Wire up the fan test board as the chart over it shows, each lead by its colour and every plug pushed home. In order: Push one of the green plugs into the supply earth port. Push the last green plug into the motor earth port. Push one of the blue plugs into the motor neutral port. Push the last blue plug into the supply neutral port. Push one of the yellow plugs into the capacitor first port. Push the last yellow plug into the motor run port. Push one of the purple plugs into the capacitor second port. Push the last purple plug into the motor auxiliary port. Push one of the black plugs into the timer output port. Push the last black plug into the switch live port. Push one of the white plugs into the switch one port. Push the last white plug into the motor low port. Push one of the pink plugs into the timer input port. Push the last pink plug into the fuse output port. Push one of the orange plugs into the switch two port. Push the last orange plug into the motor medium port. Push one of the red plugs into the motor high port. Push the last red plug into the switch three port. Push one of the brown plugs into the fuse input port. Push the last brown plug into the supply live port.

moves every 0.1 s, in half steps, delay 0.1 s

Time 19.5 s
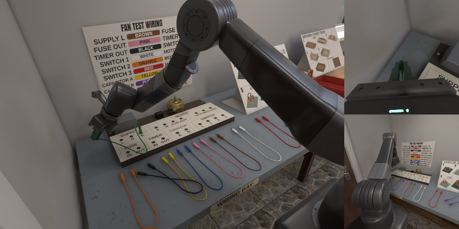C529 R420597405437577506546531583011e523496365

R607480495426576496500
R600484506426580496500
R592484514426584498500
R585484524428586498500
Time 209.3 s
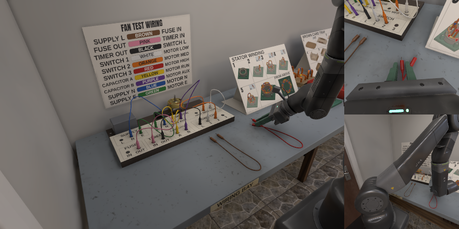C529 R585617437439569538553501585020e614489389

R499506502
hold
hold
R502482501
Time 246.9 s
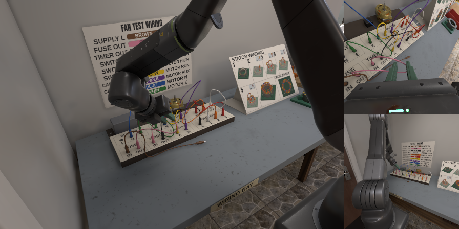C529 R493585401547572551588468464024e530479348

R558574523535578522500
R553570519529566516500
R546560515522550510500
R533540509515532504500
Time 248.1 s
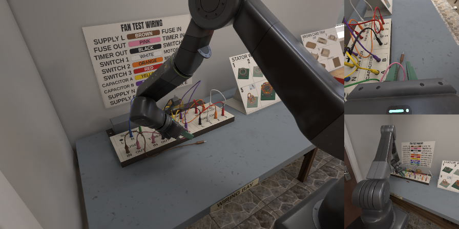C529 R507604407563569535548500413024e525491360

R453446474
R437428465
R429414463
R429408465
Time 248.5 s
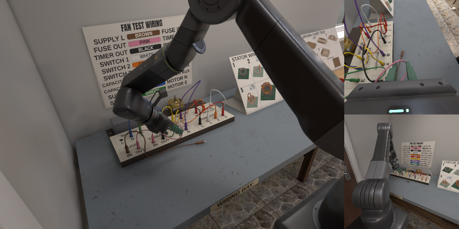C529 R496592401563569535549500413024e524488355

R435402473
R443400482
R455412489
R465430490
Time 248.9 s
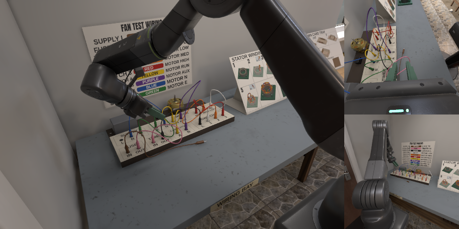C529 R481570396563569535549500413024e523485348

R479452494
R488470497
R498486499
R502494499
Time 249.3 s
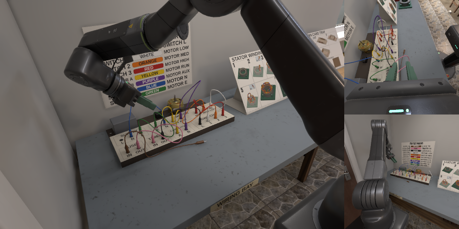C529 R478563395563569535548500412024e522485346

hold
hold
hold
hold
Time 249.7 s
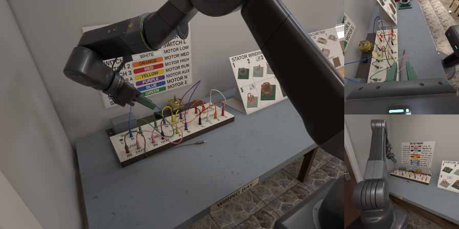C529 R478563395563569535548500412024e523485346

R517500505
R536500512
R564500522
R587504529
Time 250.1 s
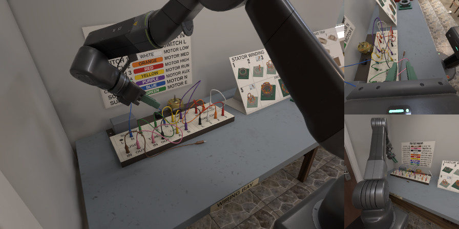C529 R482563397563569535548500413024e525483347

R598508534
R598516534
R587534531
R571556529
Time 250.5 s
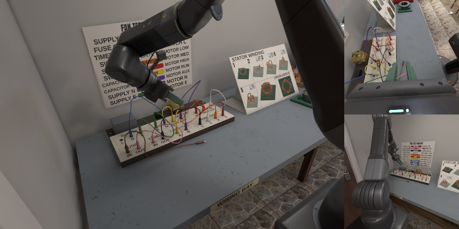C529 R503566404563569535548500412024e536475348

R551578525
R536594519
R520600510
R506598502
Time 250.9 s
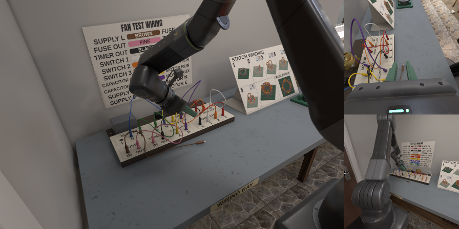C529 R513584409564569535548500412024e536478355

R497584497
R495566496
R497544497
R499526496
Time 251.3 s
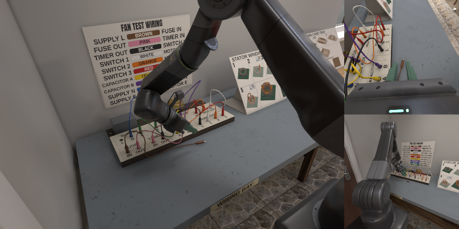C529 R512601409564569535548500412024e529487361

R499512496
hold
R502498501
hold
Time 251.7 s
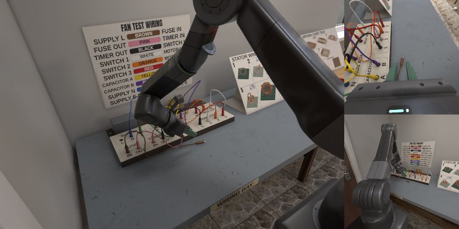C529 R511604409563569535548500413024e527490362

hold
hold
R511512505499500504500
R520528512496500505500
R529544516495500509500
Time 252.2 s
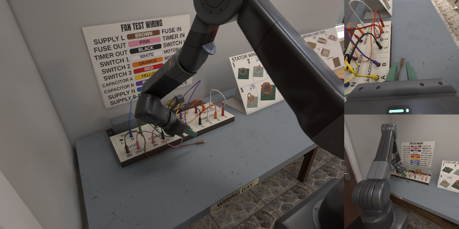C529 R512605409563570535548500413024e527490362

R532550518495498511500
R527546514495498509500
R521538508
R512526503499500502500
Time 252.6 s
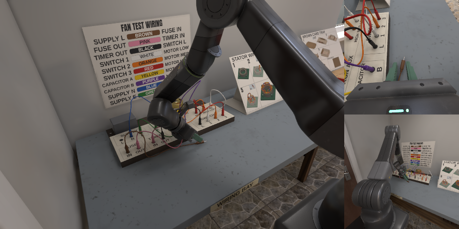C529 R518615413558575533549500413024e529492368

R506516502499500502500
hold
hold
R501498498500500500476
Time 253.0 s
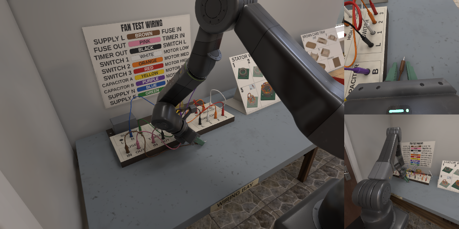C529 R519619414557575532549500413024e529495370

hold
hold
hold
hold
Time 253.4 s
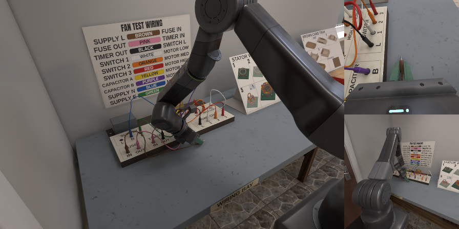C529 R519619414557575532549500413011e529495370

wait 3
R499480498
R495456495500498500500
R493430479497492497500
R490416462490482493500
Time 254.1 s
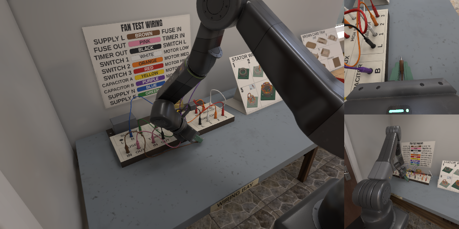C529 R518615413557575532550500413011e530492368

R489422430480462484500
R490438404470442475500
R487450392463428469500
R480456396458418465500
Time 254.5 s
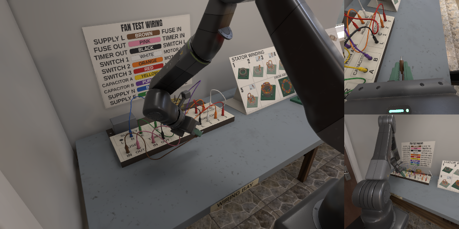C529 R515598396556574539574477437011e534477349

R466460409457412461500
R449464423460410459500
R430470439462408458500
R416474451465408457500
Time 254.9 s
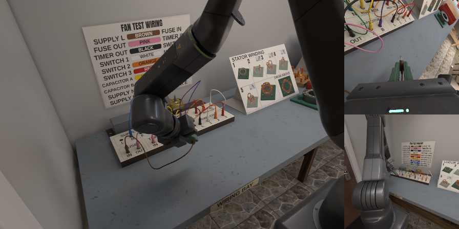C529 R508590380549572549584447494011e534472338

R405476461469410456500
R401478468471410456500
R401480474472412453500
R403482483475414449500
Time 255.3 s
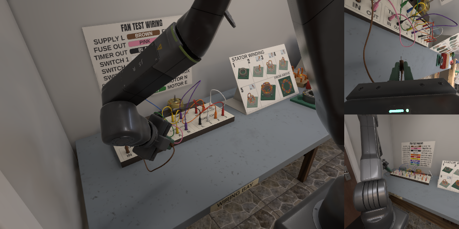C529 R488585370535571561545430556011e530473329

R404486502478418446500
R410490522480422445500
R419498550481428443500
R427504575483434441500
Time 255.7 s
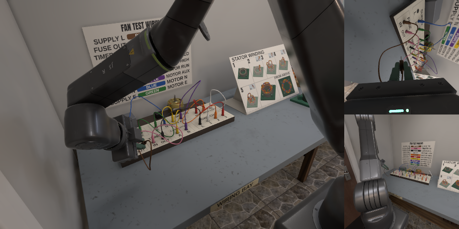C529 R467582370525571566475439575011e523478327

R431510595485440444500
R437512605486444446500
R439514614489450451500
R438514615489456457500
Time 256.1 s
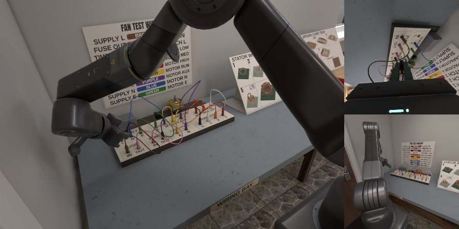C529 R450585392524568569420474554010e511493339

R441518612493462465500
R448522602497468474500
R462538574499478483500
R478552548500488492500
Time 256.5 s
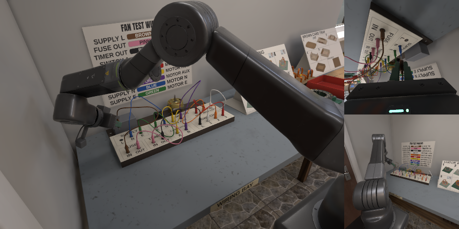C529 R438589412523567571406496534010e506505347

R491558524501494496500
R500554508
R504540501
R504524499
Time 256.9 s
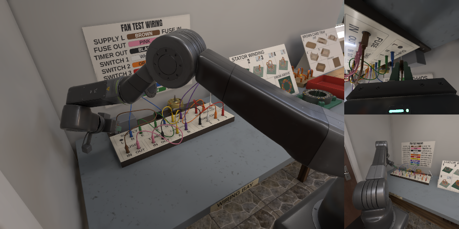C529 R435600419522566572404501528010e501516352

R504510499
R502502499
hold
hold
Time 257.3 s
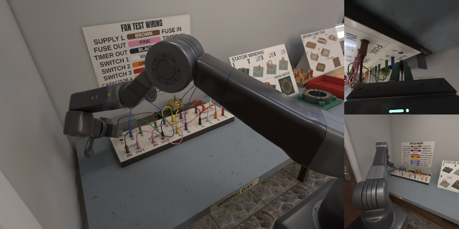C529 R435604419521566572404500528010e501518352

hold
hold
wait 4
R503504497498500499500
R503512497
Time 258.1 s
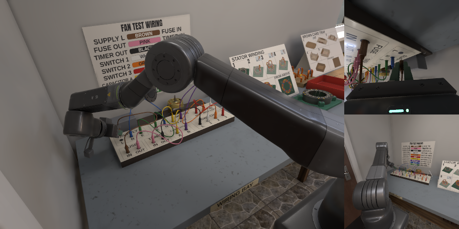C529 R435604419522566572404500528010e501518352

R502516499
R502516499
R502516499498500499500
R502518499
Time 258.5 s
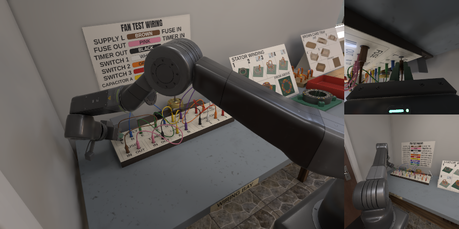C529 R435607418522566572404501528010e500520352

R504522501
R504522501498500501500
R504520501496500501500
hold
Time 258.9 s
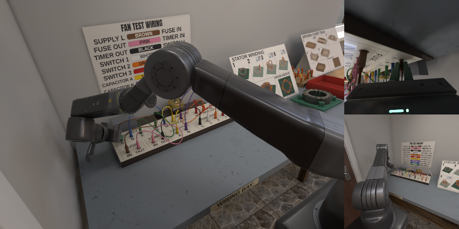C529 R435610418522566572404501528010e499522353

R502504499498500499500
R502498499500500500500
hold
hold
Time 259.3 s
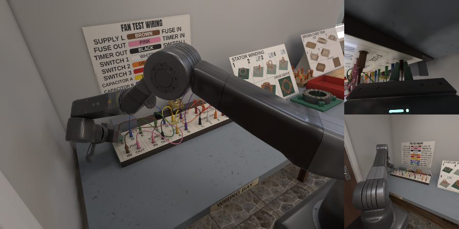C529 R435610418522566572404502528010e499522353

hold
R502498499500500500514
hold
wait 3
R502496499
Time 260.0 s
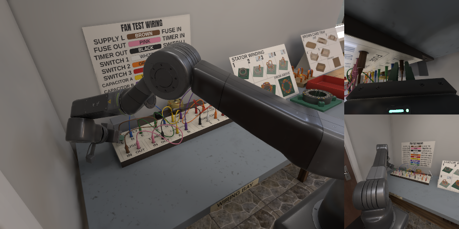C529 R435610418522566572404502528025e499522353

R502488499
R502474499
R502450499
R502420501
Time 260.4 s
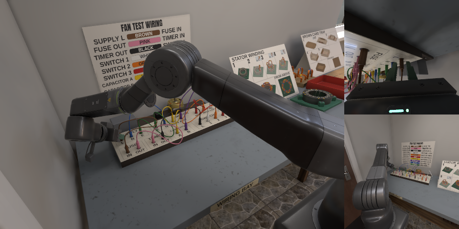C529 R435608418522566572404502528024e500520352

R504398499
R510390494498498499500
R521402485493492496500
R536422475487486494500
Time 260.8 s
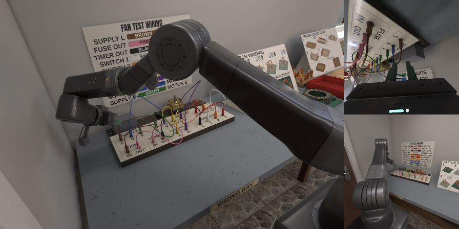C529 R435588418522567571404502528024e504509350

R550442464483478493540
R558456456479470494540
R564462450476466497540
R567464448475466501540
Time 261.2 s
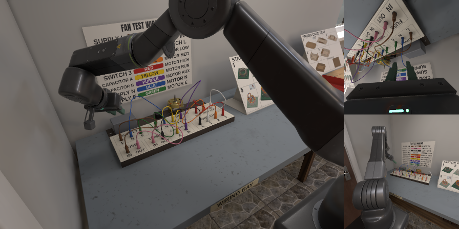C529 R446574409512575565401509507041e522485345

R569462447476466504540
R572462446479466507530
R565464448483472508500
R556470456490480507500
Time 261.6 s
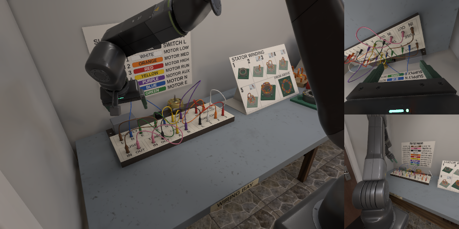C529 R459567399496584554402506484100e538471340

R542478468494486507500
R529486479495492503500
R516492488498496501500
hold
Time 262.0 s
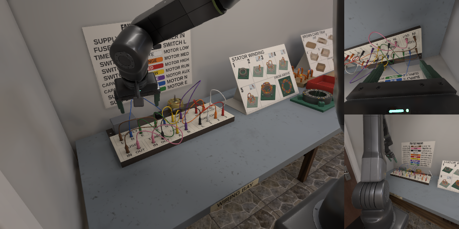C529 R468562392486587548404501472100e552463335

hold
hold
hold
hold
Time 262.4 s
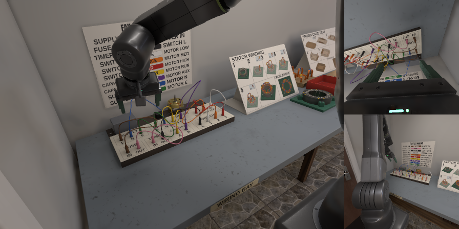C529 R468562391486586548404500471100e552463335

hold
hold
hold
hold
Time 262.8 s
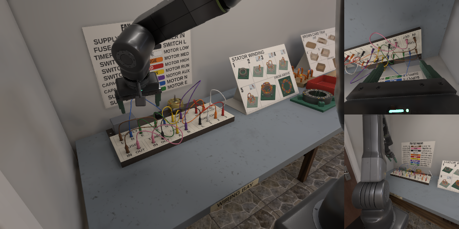C529 R468562391486587548404500471100e552463335

hold
hold
hold
hold
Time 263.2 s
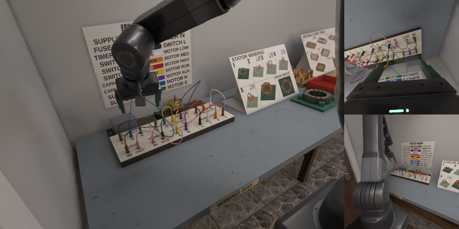C529 R468562391486587548404500471100e552463335

done
